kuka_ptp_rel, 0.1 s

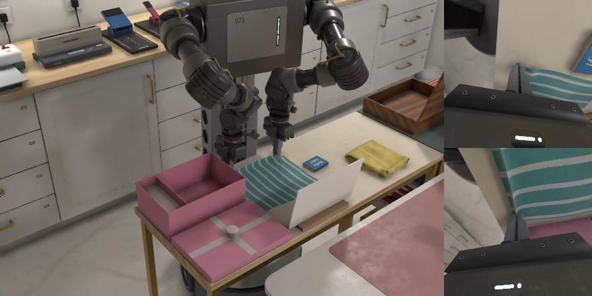R joints 89 7 -133 132 -63 -26 104, 309 -178 21, 2 -12 -99, 97 26 -2, 2. L joints 82 -11 -123 127 -67 -24 149, 248 36 20, -2 -1 -100, 96 26 -2, 2. Torso joints 769. Base. Camera 1680 -725 1053, -79 30 -54, 36 93 -1

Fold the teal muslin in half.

R: PTP_REL {A1 0.11, A2 1.31, A3 1.04, A4 -0.41, A5 -0.07, A6 1.23, A7 -1.26}
R: GRIP(5.0)
L: PTP_REL {A1 0.31, A2 0.85, A3 0.46, A4 -0.16, A5 0.42, A6 0.83, A7 -1.63}
L: GRIP(5.2)
SET_torso({t1 2.9})
